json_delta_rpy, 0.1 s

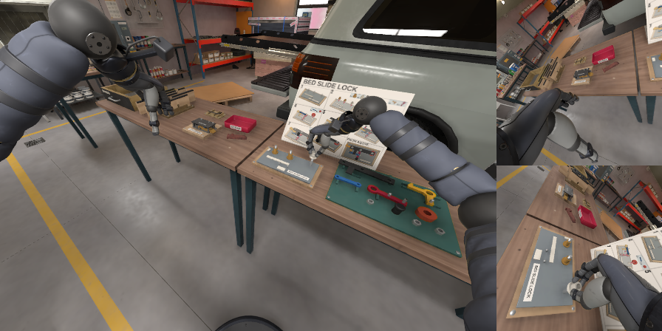R 626 -287 80, 0 1 -100, 88 47 0, 9, tips 16 34 124, 24 58 125, 6 59 126, -10 43 56, -22 41 51. L 574 203 248, 0 0 -100, -100 0 0, 96, tips 15 12 123, 21 -106 124, 4 -106 125, -13 -107 122, -28 -104 102. Base. Camera 135 -5 453, 75 -5 -66, -6 -100 0

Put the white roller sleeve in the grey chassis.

{"right": {"position": {"x": -1.0, "y": 0.8, "z": -1.2}, "rotation": {"roll": -1.6, "pitch": -1.4, "yaw": 0.0}, "grip": 0.00}}
